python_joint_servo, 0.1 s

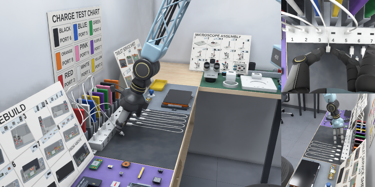R joints -18 56 -13 104 32 1 84, 791 64 49, 36 -10 -93, -24 -97 1, 21, tips 0 -23 176, 30 122 160, 0 21 178, -30 122 160. Torso joints 592. Base. Camera 640 1054 574, 7 -93 -36, -100 -8 1
arm.servo_j([-0.321, 0.976, -0.227, 1.820, 0.567, 0.019, 1.467])
arm.gripper.move(0.021)
arm.move_thumb(0.000, -0.023, 0.176)
arm.move_index(0.030, 0.122, 0.160)
arm.move_middle(0.000, 0.021, 0.178)
arm.move_ring(-0.030, 0.122, 0.160)
torso.move(0.592)
base.move(0.000, 0.000, 0.000)

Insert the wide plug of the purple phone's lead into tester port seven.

arm.servo_j([-0.337, 1.010, -0.283, 1.728, 0.567, 0.205, 1.480])
arm.move_index(0.030, 0.125, 0.156)
arm.move_ring(-0.030, 0.125, 0.156)
